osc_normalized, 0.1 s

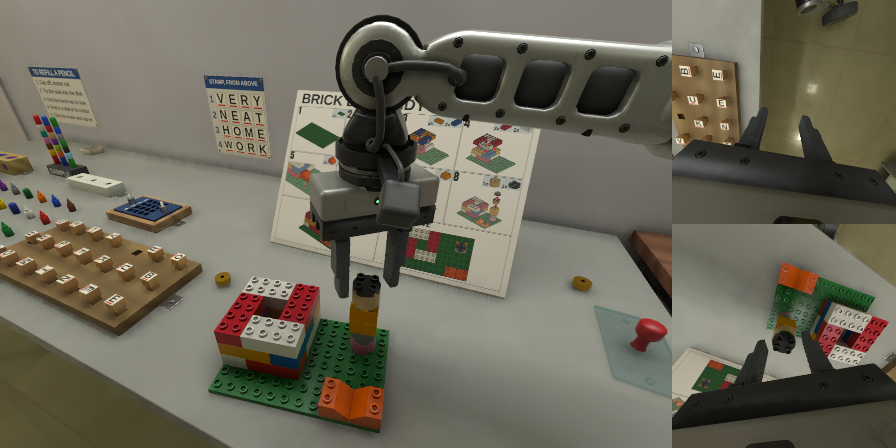R 391 -34 116, 0 0 -100, -30 95 0, 48. L 340 380 122, 0 0 -100, -87 50 0, 44. Base. Head 0 30. Camera 131 0 336, 87 0 -50, 0 -100 0

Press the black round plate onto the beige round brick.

[-0.001, 0.000, -0.002, 0.000, 0.000, 0.000, 0.08, 0.000, 0.000, 0.000, 0.000, 0.000, 0.000, 0.20, 0.000, 0.000, 0.000, 0.000, 0.000]
